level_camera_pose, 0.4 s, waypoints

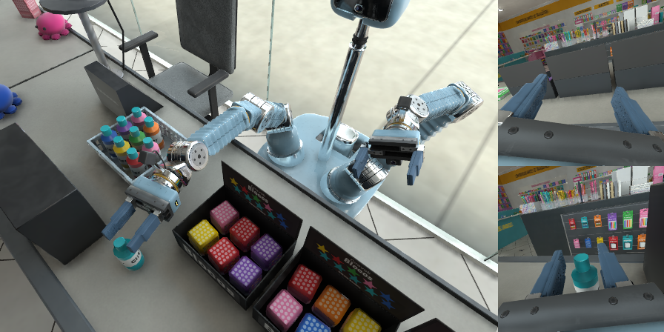R -237 530 240, -44 -1 -90, -90 0 44, 48. L 275 500 369, -52 -5 -85, -79 41 45, 94. Camera 1561, 0 79 61, 100 0 0
R441633310456499410410500544048 L569625342448495415421541545094

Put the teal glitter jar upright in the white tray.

R440633309456499410410500544048
